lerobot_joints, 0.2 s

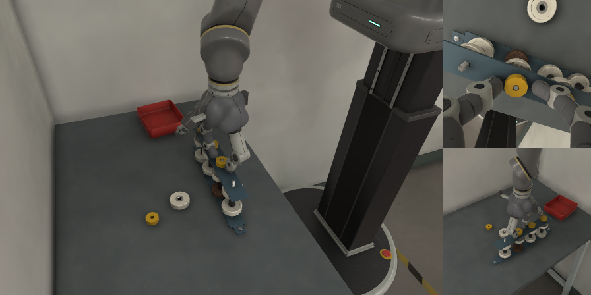R joints -23 49 -11 116 25 21 53, 507 99 121, 0 0 -100, 32 -95 0, 36, tips 0 -31 176, 30 125 157, 0 29 178, -30 124 157. Torso joints 949. Base. Camera 725 641 629, -29 -72 -63, -94 35 2
{"j1.pos": -22.6, "j2.pos": 48.7, "j3.pos": -11.5, "j4.pos": 116.4, "j5.pos": 24.6, "j6.pos": 20.7, "j7.pos": 52.5, "grip.pos": 24, "thumb_x.pos": 0.0, "thumb_y.pos": -30.5, "thumb_z.pos": 175.8, "index_x.pos": 30.3, "index_y.pos": 124.7, "index_z.pos": 156.6, "middle_x.pos": 0.0, "middle_y.pos": 29.1, "middle_z.pos": 177.7, "ring_x.pos": -30.3, "ring_y.pos": 124.2, "ring_z.pos": 157.3, "t1.pos": 949.4, "forward.pos": 0.0, "left.pos": 0.0, "turn_left.pos": 0.0}

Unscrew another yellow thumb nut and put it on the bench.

{"j1.pos": -27.3, "j2.pos": 49.4, "j3.pos": -16.7, "j4.pos": 116.6, "j5.pos": 35.4, "j6.pos": 22.9, "j7.pos": 68.8, "grip.pos": 24, "thumb_x.pos": 0.0, "thumb_y.pos": -30.3, "thumb_z.pos": 175.7, "index_x.pos": 30.3, "index_y.pos": 124.7, "index_z.pos": 156.7, "middle_x.pos": 0.0, "middle_y.pos": 28.8, "middle_z.pos": 177.7, "ring_x.pos": -30.3, "ring_y.pos": 123.8, "ring_z.pos": 157.7, "t1.pos": 949.4, "forward.pos": -0.1, "left.pos": 0.0, "turn_left.pos": 0.0}
